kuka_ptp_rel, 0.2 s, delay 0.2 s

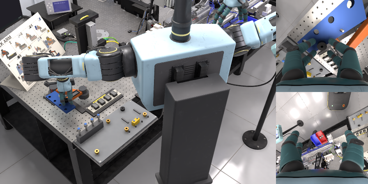R joints 37 120 -11 131 -53 95 120, 290 -347 496, 0 0 -100, 0 100 0, 112, tips 19 -66 131, 19 66 131, -19 66 131, -19 -66 131. L joints 72 67 -107 89 -98 57 17, 435 394 115, 0 0 -100, 99 -15 0, 31, tips 19 23 131, 19 -23 131, -19 -23 131, -19 23 131. Torso joints 923. Base. Camera -758 396 1180, 71 -22 -67, -30 -95 0

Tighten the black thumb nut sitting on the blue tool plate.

R: PTP_REL {A1 -0.20, A2 0.03, A3 0.54, A4 -0.31, A5 0.27, A6 0.33, A7 -0.03}
L: PTP_REL {A1 2.38, A2 -0.32, A3 -2.63, A4 -0.44, A5 1.27, A6 -0.46, A7 23.72}
L: GRIP(30.5)
SET_torso({t1 -2.3})
